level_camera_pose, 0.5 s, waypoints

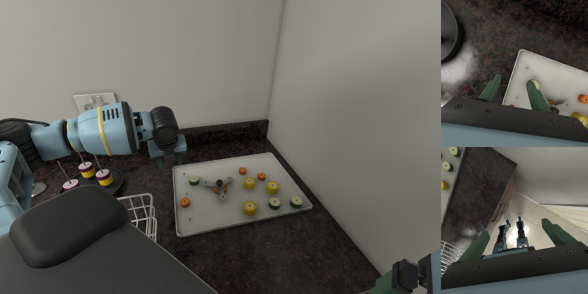R 240 283 60, 10 99 13, 82 0 -57, 110. L -176 435 544, -12 92 36, 94 -1 33, 55. Base. Head 35 34. Camera 554, 0 56 83, 100 0 0
R560571265510599513582500443110 L456609386488592536594499533055 B500500500 E500500

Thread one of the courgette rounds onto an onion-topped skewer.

L474621390488593533593499536055
